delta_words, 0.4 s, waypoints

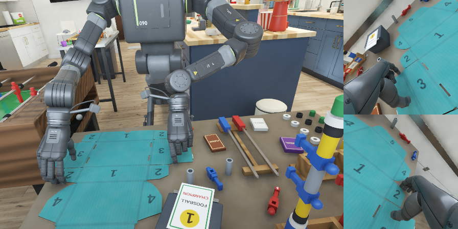R -342 429 470, -10 98 15, -3 14 -99, 71, tips 15 4 125, 21 91 125, 4 90 125, -12 90 122, -28 91 109. L -11 430 530, 0 99 15, 2 -15 99, 47, tips 15 -4 123, 15 -89 124, 6 -43 74, -10 -40 66, -21 -39 60. Base. Camera 450, -3 48 87, 100 5 0

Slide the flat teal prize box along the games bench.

R left 9 down 2 away 36 tipaway 1 cw 4 close 1t500500500i500497501m500500500r500500500l500500500 L left 5 down 1 away 15 cw 3 open 1t499500500i500500500m500500500r500500500l500500500 B500500500
